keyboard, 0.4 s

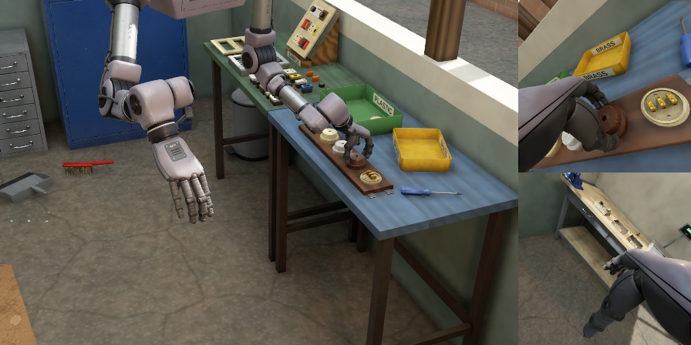R -146 734 1138, 0 100 0, 62 0 -79, 96, tips 15 -12 123, 26 105 124, 5 106 125, -16 106 122, -40 102 103. L 310 1011 1827, -1 100 0, -82 -1 -57, 61, tips 15 -8 124, 24 -85 125, 5 -85 125, -11 -41 64, -27 -38 58. Base. Camera 1820, 0 50 86, 100 0 0

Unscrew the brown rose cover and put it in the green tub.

L> a1 r1 e47 x1 little 0 1 1
